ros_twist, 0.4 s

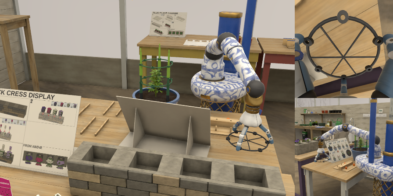R 534 385 77, 1 1 -100, 59 81 1, 142, tips 0 -101 134, 86 50 135, -86 50 135. Base. Camera 1732 667 769, -76 -53 -39, -57 82 0

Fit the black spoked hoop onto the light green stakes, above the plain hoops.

twist: {linear: {x: -0.069, y: -0.120, z: 0.186}, angular: {x: 0.00, y: 0.00, z: 0.20}}
gripper: {position: 0.142}
thumb: {thumb_x: 0.000, thumb_y: 0.000, thumb_z: 0.000}
index: {index_x: 0.000, index_y: 0.000, index_z: 0.000}
middle: {middle_x: 0.000, middle_y: 0.000, middle_z: 0.000}
cmd_vel: {linear: {x: 0.000, y: 0.000}, angular: {z: 0.000}}
